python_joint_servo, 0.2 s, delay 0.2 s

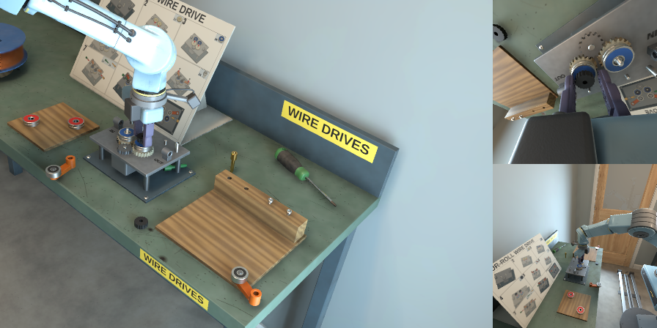R joints -35 59 -57 91 33 74 140, 622 30 93, -2 0 -100, 29 96 0, 32. Torso joints 521. Base. Camera -2 -619 707, 68 44 -59, 62 -77 14
arm.servo_j([-0.619, 1.023, -0.997, 1.587, 0.578, 1.293, 2.440])
arm.gripper.move(0.032)
torso.move(0.521)
base.move(0.000, 0.000, 0.000)

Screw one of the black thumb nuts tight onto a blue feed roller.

arm.servo_j([-0.498, 0.941, -0.773, 1.538, 0.419, 1.169, 1.818])
